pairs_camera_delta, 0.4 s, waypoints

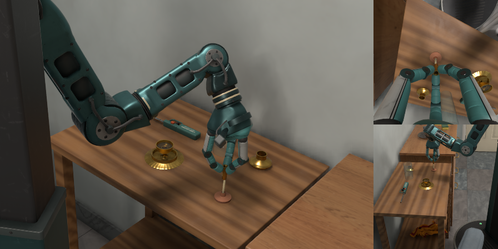R 88 93 1250, -5 85 52, -68 -41 61, 8, tips 0 -12 152, 11 7 152, -11 6 152. Base. Camera 812, 5 -86 -52

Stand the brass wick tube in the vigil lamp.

position x=-100 y=-66 z=+88 rotation rx=+0.7 ry=-20.4 rz=-12.3 grip=-8 thumb thumb_x=+0 thumb_y=+10 thumb_z=-5 index index_x=-12 index_y=-8 index_z=-7 middle middle_x=+13 middle_y=-8 middle_z=-8 | base forward=+0 left=+0 turn_left=+0.0
